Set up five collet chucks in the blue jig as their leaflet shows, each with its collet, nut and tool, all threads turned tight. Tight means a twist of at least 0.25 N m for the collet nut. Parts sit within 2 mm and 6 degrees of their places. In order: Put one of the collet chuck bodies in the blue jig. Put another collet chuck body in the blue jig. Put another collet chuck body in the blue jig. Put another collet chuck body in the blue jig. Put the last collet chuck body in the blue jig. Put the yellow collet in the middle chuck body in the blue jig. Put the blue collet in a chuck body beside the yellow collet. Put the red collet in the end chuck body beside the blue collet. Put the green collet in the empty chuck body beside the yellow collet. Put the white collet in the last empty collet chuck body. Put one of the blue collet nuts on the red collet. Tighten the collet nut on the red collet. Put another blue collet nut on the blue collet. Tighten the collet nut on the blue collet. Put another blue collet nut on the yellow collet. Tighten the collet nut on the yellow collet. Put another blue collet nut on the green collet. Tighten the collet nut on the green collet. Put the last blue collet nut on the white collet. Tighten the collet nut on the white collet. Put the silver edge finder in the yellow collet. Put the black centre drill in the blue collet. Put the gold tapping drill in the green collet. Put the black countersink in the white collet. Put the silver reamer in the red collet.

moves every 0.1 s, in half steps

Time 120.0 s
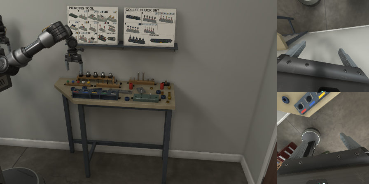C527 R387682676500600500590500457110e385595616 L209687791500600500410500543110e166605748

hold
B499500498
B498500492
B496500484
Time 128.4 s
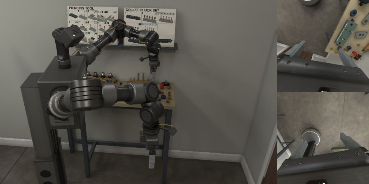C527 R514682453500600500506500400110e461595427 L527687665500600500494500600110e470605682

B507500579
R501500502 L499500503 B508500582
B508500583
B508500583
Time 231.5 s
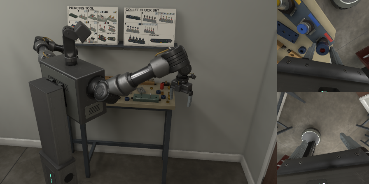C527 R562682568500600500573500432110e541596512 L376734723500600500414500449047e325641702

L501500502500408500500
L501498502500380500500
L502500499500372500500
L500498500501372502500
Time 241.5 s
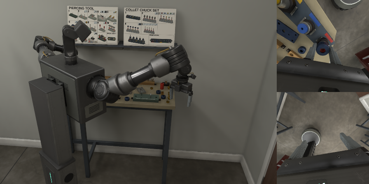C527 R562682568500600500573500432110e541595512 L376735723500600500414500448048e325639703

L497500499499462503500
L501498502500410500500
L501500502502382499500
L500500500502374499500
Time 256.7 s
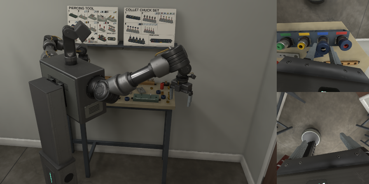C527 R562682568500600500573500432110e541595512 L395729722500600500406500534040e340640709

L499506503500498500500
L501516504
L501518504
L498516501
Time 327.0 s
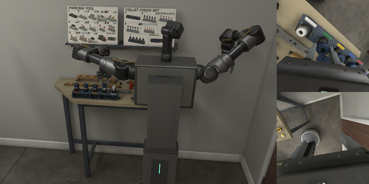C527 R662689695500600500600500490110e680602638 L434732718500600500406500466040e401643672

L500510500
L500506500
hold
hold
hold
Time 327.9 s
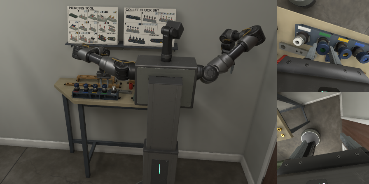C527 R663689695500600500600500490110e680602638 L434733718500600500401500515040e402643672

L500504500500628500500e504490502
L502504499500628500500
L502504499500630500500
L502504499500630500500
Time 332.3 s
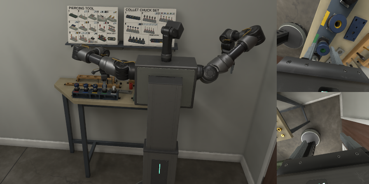C527 R662689695500600500600500490110e680602638 L434734718500600500475500597047e401645672

L500500500500374500500e500502500
L500500500500380500460
L500498500500420500460
L499500498500470500460
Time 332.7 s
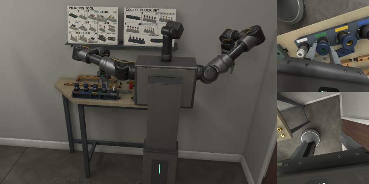C527 R662689695500600500600500490110e680602638 L434734718500600500415500553040e401645672

L500500500500538500490
L500500500500590500490
L500500500500622500490e500494500
L500500500500628500500
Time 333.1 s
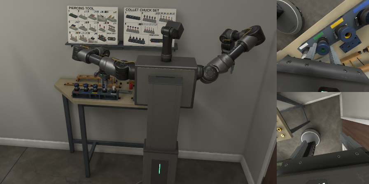C527 R663689695500600500600500490110e680602638 L434734718500600500439500579040e401645672

L500500500500628500500e504486502
L500500500500626500500
L500500500500628500500
L500500500500628500500
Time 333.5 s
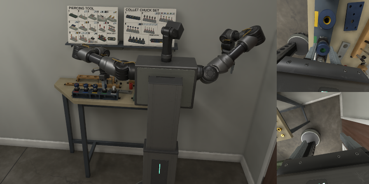C527 R663689695500600500600500490110e680602638 L434734718500600500530500595040e402643672

L500500500500628500500
L500500500500628500500e505486504
L500500500500626500500
L500500500500626500500
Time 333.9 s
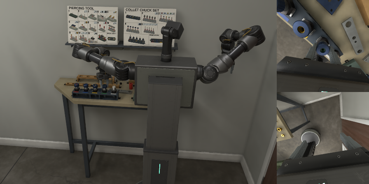C527 R662689695500600500600500490110e680602638 L434734718500600500592500539040e402641672

L500500500500628500500
L500500500501628502500
L500500500501626502500e505488504
L500500500500628500500
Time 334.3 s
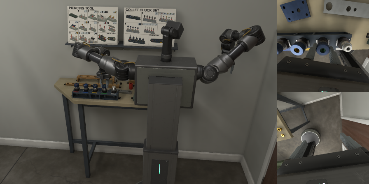C527 R662689695500600500600500490110e680602638 L434734718500600500590500457040e402640673

L500500500500628500500
L500500500500628500500e495506496
L500500500500628500500
L500500500500628500500
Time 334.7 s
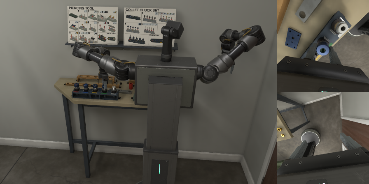C527 R662689695500600500600500490110e680602638 L434734718500600500526500403040e403640673

L500500500502628499500
L500500500502620499500e503488501
L500500500500580500500
hold
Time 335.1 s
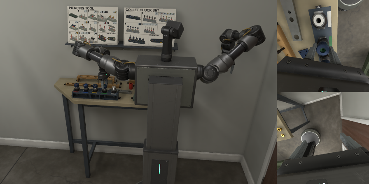C527 R663689695500600500600500490110e680602638 L434734718500600500453500412040e403638673

L500500500500508500500
hold
hold
hold
L500500500502500499510
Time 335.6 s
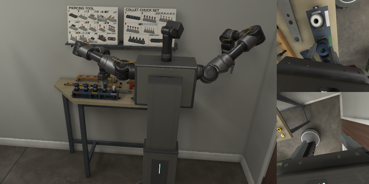C527 R663689695500600500600500490110e680602638 L434734718500600500450500414040e403638673

L500500500502494499507
L500500500500454500500
L500500500500408500500
L500500500500380500500
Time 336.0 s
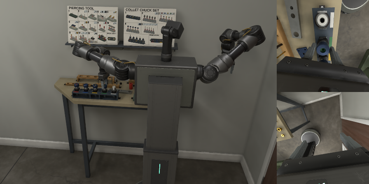C527 R662689695500600500600500490110e680602638 L434734718500600500476500403047e403639673

L500500500500374500500
L499500498500374500500e500506500
L499500498500372500500
L500500500500372500500
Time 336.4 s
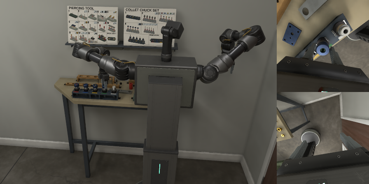C527 R662689695500600500600500490110e680602638 L434734718500600500558500418047e402641672

L500500500500374500500
L500500500500372500500e500504500
L500500500500372500500
L502500499500374500500
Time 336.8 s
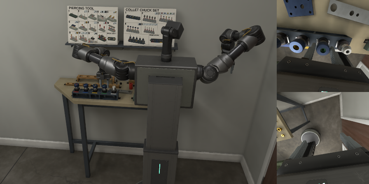C527 R662689695500600500600500490110e680602638 L434734718500600500599500490047e402643672

L502500499500372500500
L500500500500372500500
L500500500500372500500e501506502
L500500500500372500500
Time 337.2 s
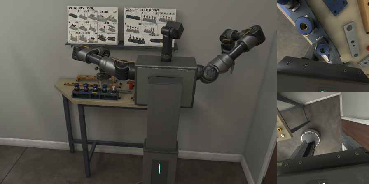C527 R663689695500600500600500490110e680602638 L434734718500600500580500560047e401645672

L500500500500372500500
L499500498500372500500e499502498
L500498500500372500500
L500500500500372500500e505490504
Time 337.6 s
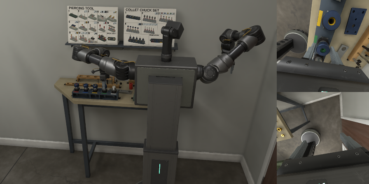C527 R662689695500600500600500490110e680602638 L434734718500600500496500600047e401645672

L500500500500372500500
L500500500500374500500
L500500500500382500460e496504498
L499500498500418500460
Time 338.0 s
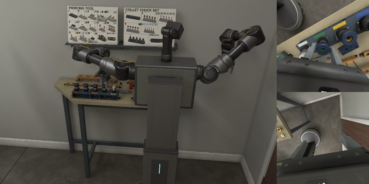C527 R663689695500600500600500490110e680602638 L434734718500600500423500564047e401646672

L500498500500470500460
L500500500500538500490
L500500500500592500490
L502500499500620500490e504490502
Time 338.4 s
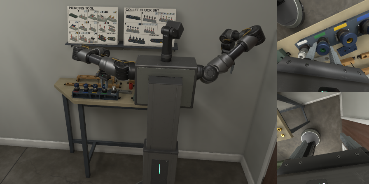C527 R662689695500600500600500490110e680602638 L434734718500600500424500566040e401645672

L500500500500626500500
L500500500500628500500
L500500500500628500500
L500500500500628500500e501492502
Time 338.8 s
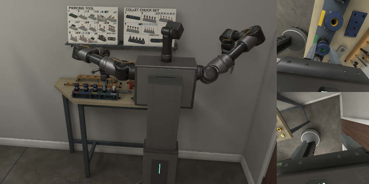C527 R663689695500600500600500490110e680602638 L434734718500600500509500600040e401644672

L500500500500628500500
L500500500500628500500
L500500500500626500500e504488502
L500500500500628500500
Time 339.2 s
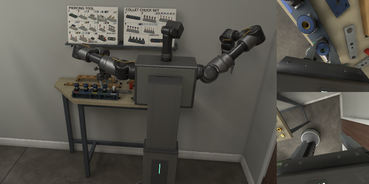C527 R663689695500600500600500490110e680602638 L434735718501600500582499558040e402642672

L500500500501628502500
L500500500501628502500
L500500500501628502500e504488502
L500500500500628500500
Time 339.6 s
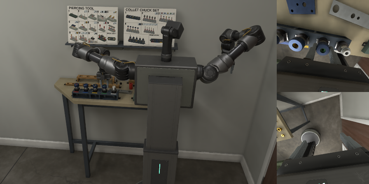C527 R662689695500600500600500490110e680602638 L434735718500600500597500476040e402640673

L500500500500626500500e500500500
L500500500500628500500
L500500500501628502500
L500500500501626502500
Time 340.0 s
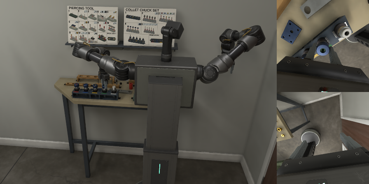C527 R662689695500600500600500490110e680602638 L434735718500600500546500411040e403640673

L500500500501628502500
L500500500500628500500
L500500500500620500510
L500500500500582500507
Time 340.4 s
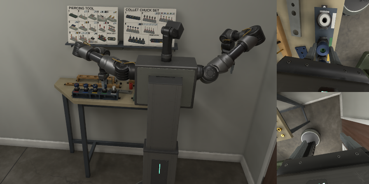C527 R663689695500600500600500490110e680602638 L434735718500600500464500407044e403640673

L500500500500530500500
L500500500500462500500
L500500500500408500500
L500500500500380500500
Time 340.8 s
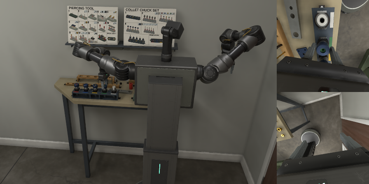C527 R663689695500600500600500490110e680602638 L434735718500600500475500403047e403640673

L499500498500374500500
L499500498500374500500
L500498500500372500500
L500500500500372500500
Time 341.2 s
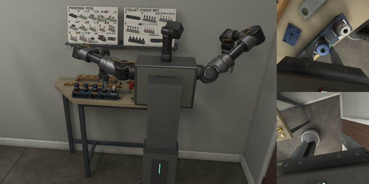C527 R662689695500600500600500490110e680602638 L434735718500600500556500417047e402643672

L500500500500372500500e500502500
L500500500500374500500
L501498502500376500500
L501500497500374500500
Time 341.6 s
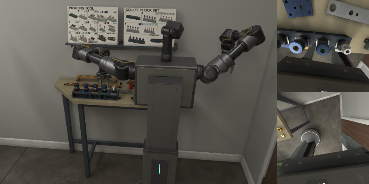C527 R663689695500600500600500490110e680602638 L434735718500600500599500488047e401644672

L500500500500372500500
L500500500500372500500e500502500
L500500500500374500500
L500500500500374500500e500496500
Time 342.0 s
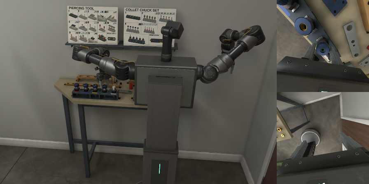C527 R662689695500600500600500490110e680602638 L434735718500600500574499567047e401645672

L499500498500374500500e504494502
L500500500500374500500
L502500499500374500500
L500500500500372500500
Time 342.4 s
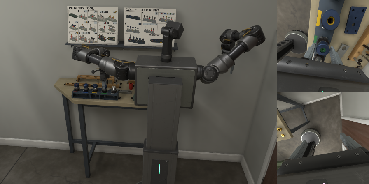C527 R663689695500600500600500490110e680602638 L434735718500600501499499600047e401645672

L499500498500374500500e500500500
L500500500499374498500e505488504
L502498499499374498500
L500498500500374500500
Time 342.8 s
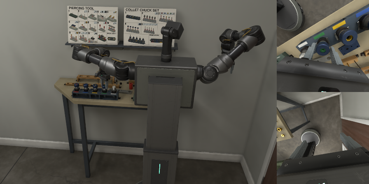C527 R662689695500600500600500490110e680602638 L434735718500600500424500565047e401645672

L500500500500380500460e496504498
L500502500500420500460
L500500500500464500460
L500500500500492500490
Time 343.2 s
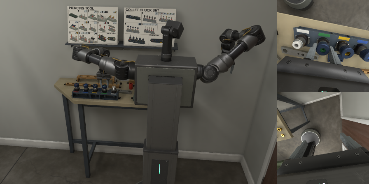C527 R662689695500600500600500490110e680602638 L434735718500600500401500513040e401645672

L500500500500500500490
L500500500500500500490
hold
hold
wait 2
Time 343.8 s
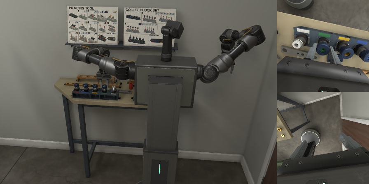C527 R662689695500600500600500490110e680602638 L434735718500600500401500513040e401645672

L500500500500546500500
L500500500500592500500
L500500500500620500500
L500500500500620500500e505492504
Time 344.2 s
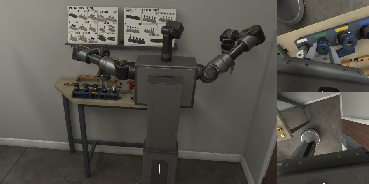C527 R663689695500600500600500490110e680602638 L434735718500600500424500565040e401645672

L500500500500622500500
L500500500500622500500
L500500500500622500500e505488504
L500500500500622500500
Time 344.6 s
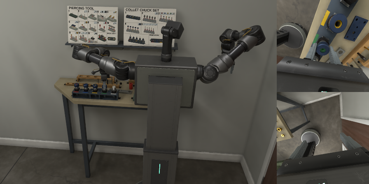C527 R662689695500600500600500490110e680602638 L434735718500600500496500600040e402644672

L500500500501622502500
L500500500501622502500
L500500500500622500500e504488502
L500500500500622500500
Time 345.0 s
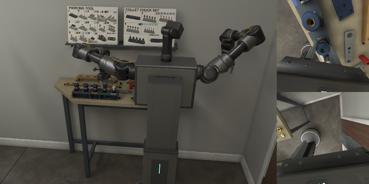C527 R662689695500600500600500490110e680602638 L434735718500600500570500571040e402642672

L500500500500624500500
L500500500500622500500
L500500500500622500500e500490500
L500500500500622500500
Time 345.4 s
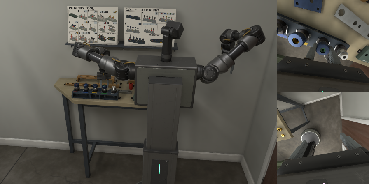C527 R662689695500600500600500490110e680602638 L434735718500600500600500497040e403640673

L500500500500622500500e500500500
L500500500500622500500
L500500500500622500500
L500500500500622500500
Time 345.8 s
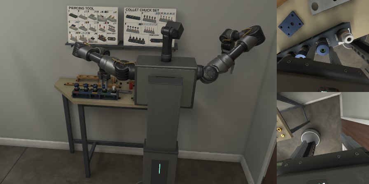C527 R662689695500600500600500490110e680602638 L434735718500600500566500425040e403640673

L500500500500622500500
L500500500500618500500e496506498
L500500500500594500500
L500500500500568500500
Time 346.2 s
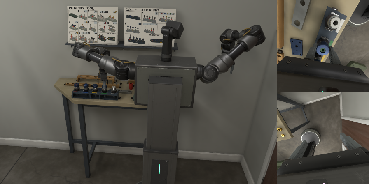C527 R662689695500600500600500490110e680602638 L434735718500600500501500400040e402641673

L500500500500536500500
hold
hold
hold
L500500500500522500500
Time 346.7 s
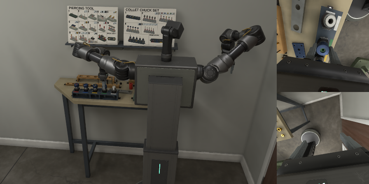C527 R663689695500600500600500490110e680602638 L434735718500600500491500400040e402641673

L500500500500540500500
L500500500500536500500
hold
hold
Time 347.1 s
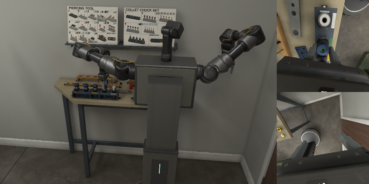C527 R663689695500600500600500490110e680602638 L434735718500600500473500404041e403641673

hold
L500500500500504500512
hold
hold
hold
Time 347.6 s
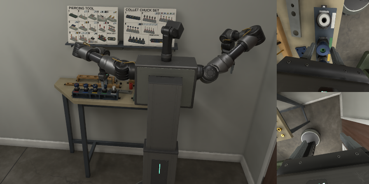C527 R663689695500600500600500490110e680602638 L434735718500600500471500404052e403641673

hold
hold
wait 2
L502480499500498500500
L504462499500496500503
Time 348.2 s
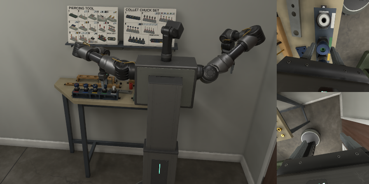C527 R662689695500600500600500490110e680602638 L434733718500600500472500404052e402640673

L519454499500494500500
L539462498500492500500
L569478499500488500500e531478532
L592492501500484500500
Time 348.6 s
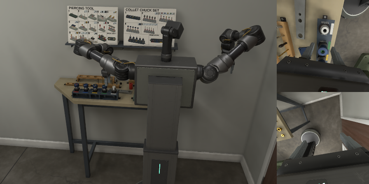C527 R662689695500600500600500490110e680602638 L443727718500600500478500402055e405636674

L609502501500482500500
L618506500500482500500
L624510499500480500500
L623512497500480500500e582496568
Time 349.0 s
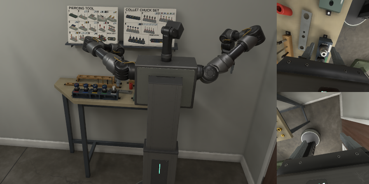C527 R663689695500600500600500490110e680602638 L466728718500600500491500400055e417635687

L621514498500480500500e593498568
L621516501499480498500e594504562
L623518500499480498500e598508557
L623518500502480499500
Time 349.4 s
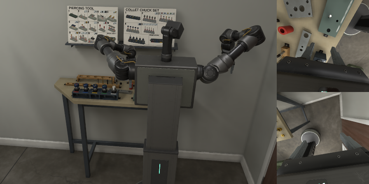C527 R663689695500600500600500490110e680602638 L490731719500600500505500400055e436635700

L623514500502480499500
L621514498500480500500
L621516498500480500500
L621518498502482499500
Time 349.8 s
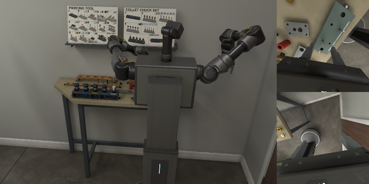C527 R663689695500600500600500490110e680602638 L514734719499600500518500402055e458639709

L621516501502482499500
L621516501502480499500
L623516500500480500500e619520505
L619516498500480500500e616518497
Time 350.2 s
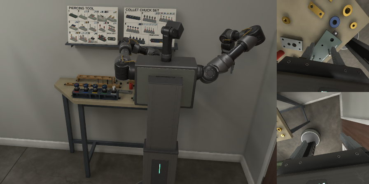C527 R662689695500600500600500490110e680602638 L538738719499600500531500405055e480643711

L610516499502482499500e603516492
L595518499502484499500
L565528500502490499500
L540540499501494497500
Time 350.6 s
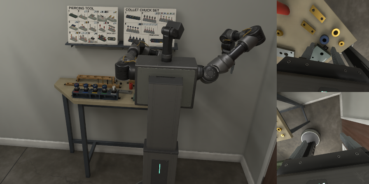C527 R663689695500600500600500490110e680602638 L555742719499600500540500408055e499647709

L517546501
L506540501
L498524501500500500500
hold
